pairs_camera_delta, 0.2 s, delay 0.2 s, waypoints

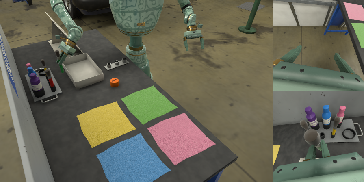R -486 -184 1321, -52 85 8, -68 -47 57, 17. L 413 -302 1478, 17 99 3, -96 17 -20, 110. Base. Camera 885, 0 -76 -65

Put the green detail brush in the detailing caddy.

R: position x=-52 y=+28 z=-17 rotation rx=+0.0 ry=+5.7 rz=+4.9 grip=-4 | L: position x=+0 y=+0 z=+0 rotation rx=+0.4 ry=+0.3 rz=+0.3 | base forward=+0 left=+0 turn_left=+0.0
